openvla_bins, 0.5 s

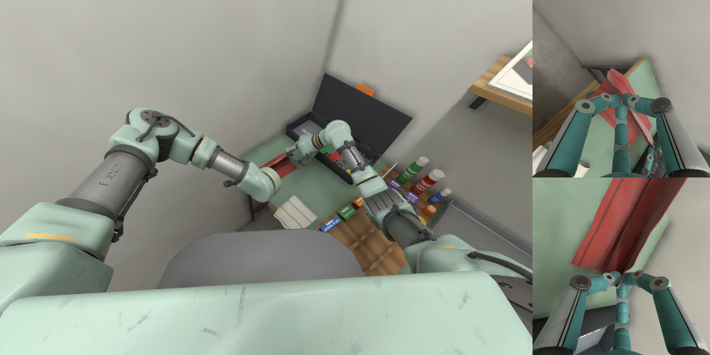R 103 -101 807, -56 21 80, -50 -86 -13, 0, tips 0 -8 144, 6 6 143, -5 5 142. L -66 10 724, -25 -4 97, -53 -83 -17, 0, tips 0 9 145, 5 -5 144, -5 -3 143. Base. Head -3 56. Camera 1492, 0 -55 -83

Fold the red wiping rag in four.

120 109 120 123 135 123 34 128 128 128 128 128 128 128 128 128 119 105 117 118 133 125 46 128 128 128 128 128 128 128 128 128 128 128 128 128 128
